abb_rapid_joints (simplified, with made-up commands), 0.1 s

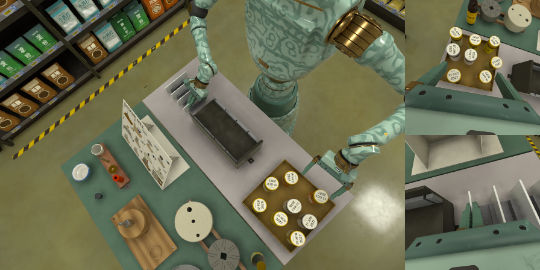R joints 31 35 -69 101 16 -74 -84, 471 -164 54, 70 0 -71, 1 -100 0, 3. L joints -35 52 39 126 76 -78 -143, 359 488 237, 60 4 -80, 8 -100 1, 110. Torso joints 430. Base. Camera 656 395 1173, -11 -33 -94, -76 64 -13
T_ROB_R: MoveAbsJ [30.5,35.4,-69.1,101.4,15.5,-74.0,-84.3], v10, fine, tool0;
T_ROB_R: g_MoveTo 2.9;
T_ROB_L: MoveAbsJ [-35.1,52.3,38.7,126.2,76.2,-78.0,-142.6], v10, fine, tool0;
T_ROB_L: g_MoveTo 110.0;
Set_torso [429.6];
Set_base [0.0,0.0,0.0];

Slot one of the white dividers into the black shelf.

T_ROB_R: MoveAbsJ [30.9,36.2,-68.3,104.3,17.8,-76.4,-84.6], v150, fine, tool0;
T_ROB_R: g_MoveTo 0.0;
Set_base [0.1,0.0,0.0];
